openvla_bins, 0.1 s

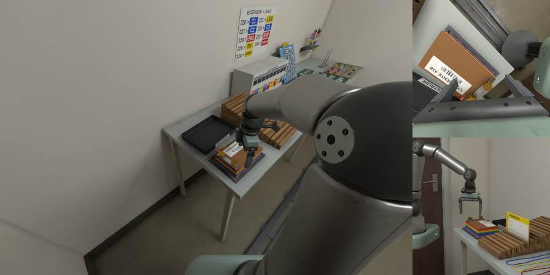R 155 66 634, -1 74 67, 2 67 -74, 110. Base. Head 0 42. Camera 588, 0 -74 -67

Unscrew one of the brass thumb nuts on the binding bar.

125 128 128 126 146 144 255 128 128 128 128 128
